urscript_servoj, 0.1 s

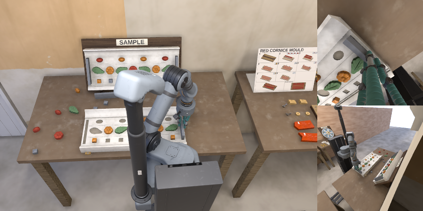R joints -59 101 38 113 -7 33 -49, 401 -91 68, 0 1 -100, -3 -100 -1, 22. Torso joints 822. Base. Camera -488 156 1314, 64 -7 -76, -9 -100 2
servoj([-1.0340, 1.7573, 0.6710, 1.9800, -0.1258, 0.5757, -0.8541])
rq_move(211)
set_torso([0.822])
set_base([0.000, 0.000, 0.0000])

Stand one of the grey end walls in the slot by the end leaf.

servoj([-1.0352, 1.7587, 0.6822, 1.9807, -0.1214, 0.5613, -0.8515])
rq_move(229)
set_base([0.000, 0.000, -0.0003])
